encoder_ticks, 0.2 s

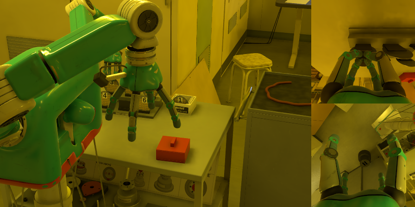R joints 123 73 -86 86 -57 111 132, 417 -311 1355, 0 0 -100, -1 100 0, 126, tips 0 -73 123, 72 0 123, 0 72 123, -72 0 123. L joints 76 136 -139 73 -41 67 -33, -50 733 996, -1 -24 -97, 73 66 -17, 9, tips 0 11 123, 11 0 123, 0 -11 123, -11 0 123. Torso joints 531. Base. Camera 664 -1104 1777, -24 87 -42, 97 26 -1
3443,2879,1073,3027,1398,3307,3552,126,0,-73,123,72,0,123,0,72,123,-72,0,123,2913,3600,470,2879,1578,2811,1677,9,0,11,123,11,0,123,0,-11,123,-11,0,123,531,0,0,2048

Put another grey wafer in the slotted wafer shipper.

3443,2880,1073,3027,1398,3306,3552,126,0,-73,123,72,0,123,0,72,123,-72,0,123,2912,3600,471,2880,1578,2810,1678,0,0,6,123,6,0,123,0,-6,123,-6,0,123,531,0,0,2048
